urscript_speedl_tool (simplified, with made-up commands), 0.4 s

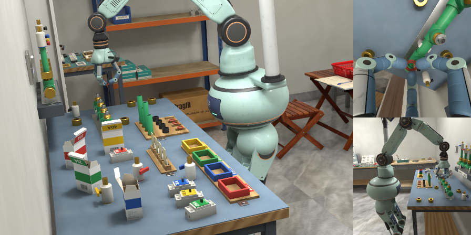R -321 430 1858, 0 100 0, -96 0 -29, 18, tips 0 -18 133, 14 8 133, -15 8 133. Base. Camera 574, -2 30 95, 100 8 0

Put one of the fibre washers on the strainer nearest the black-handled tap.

speedl(in_tool([-0.069, 0.084, 0.020, 0.00, 0.00, 0.00]), a=5)
rq_move(250)
set_thumb([0.000, 0.000, 0.000])
set_index([0.000, 0.000, 0.000])
set_middle([0.000, 0.000, 0.000])
set_base([0.000, 0.000, 0.000])
